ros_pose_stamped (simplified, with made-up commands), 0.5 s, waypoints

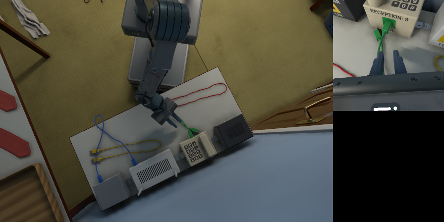R 555 187 903, 38 64 -67, 86 -51 1, 20. Camera 629 156 1938, -12 -2 -99, -15 99 0
pose: {position: {x: 0.5546, y: 0.1869, z: 0.9034}, orientation: {x: -0.792, y: -0.456, z: -0.354, w: 0.197}}
gripper: {position: 0.0195}

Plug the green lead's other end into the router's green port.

pose: {position: {x: 0.5440, y: 0.1978, z: 0.8774}, orientation: {x: -0.788, y: -0.463, z: -0.353, w: 0.200}}
